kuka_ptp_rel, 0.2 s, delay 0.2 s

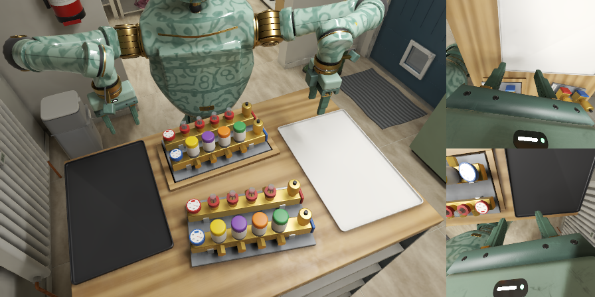R joints 133 54 -96 116 -108 121 -1, 441 -233 165, 1 0 -100, 39 -92 0, 60. L joints 150 69 -116 119 153 -120 3, 420 328 156, 1 0 -100, 100 7 1, 60. Torso joints 216. Base. Camera 1055 15 767, -63 3 -78, 10 99 -4

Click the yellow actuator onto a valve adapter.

R: PTP_REL {A1 1.21, A2 4.21, A3 -1.32, A4 0.40, A5 -2.11, A6 2.15, A7 -1.15}
